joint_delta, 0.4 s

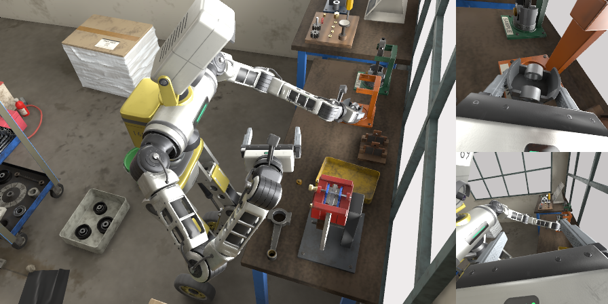R joints 56 35 -13 108 -54 83 -33, 362 -96 1250, -18 97 -18, 98 19 9, 110. L joints 28 40 -35 82 -8 -83 -93, 529 473 831, 38 73 -57, 89 -46 0, 81. Torso joints 418. Base. Camera 550 -742 1989, -29 58 -76, 94 34 -10

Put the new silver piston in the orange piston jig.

R499501501501501500500500 L498512504519509498489490 B500500500
